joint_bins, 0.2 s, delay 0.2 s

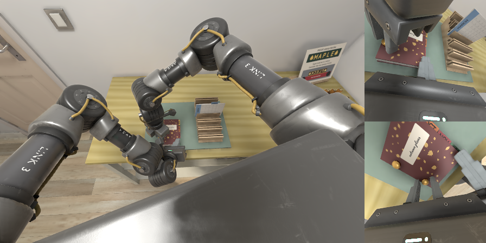R joints 89 0 -118 98 -62 -5 68, 437 -26 843, 0 0 -100, -88 -48 0, 26. L joints 78 -14 -142 113 -8 -85 159, 384 -100 842, 70 -49 -53, -39 -87 29, 0. Torso joints 772. Base. Head -20 57. Camera 114 -24 1454, 51 -19 -84, -34 -94 0

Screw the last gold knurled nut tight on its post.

135 125 118 131 139 132 47 61 128 129 129 129 131 128 124 0 127 128 128 128 128 128
